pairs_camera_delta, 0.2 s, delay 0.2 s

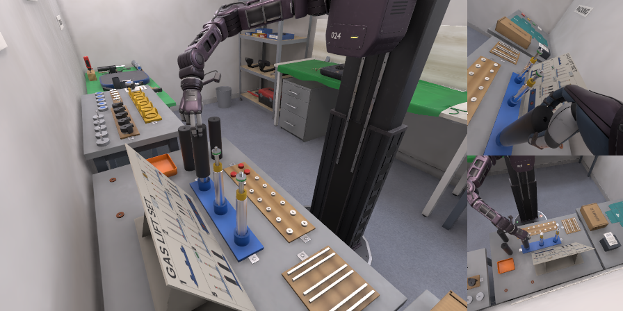R -107 -81 726, 2 84 55, 3 55 -84, 43, tips 13 8 105, 20 63 105, 5 64 105, -9 36 47, -18 35 43. Base. Camera 561, -2 -84 -54

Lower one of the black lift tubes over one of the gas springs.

position x=+1 y=+11 z=+6 rotation rx=+0.0 ry=+0.0 rz=+0.1 grip=-13 thumb thumb_x=+0 thumb_y=-1 thumb_z=+0 index index_x=+0 index_y=+1 index_z=+0 middle middle_x=+0 middle_y=+1 middle_z=+0 ring ring_x=+0 ring_y=+0 ring_z=+0 little little_x=+0 little_y=+0 little_z=+0 | base forward=+0 left=+0 turn_left=+0.0
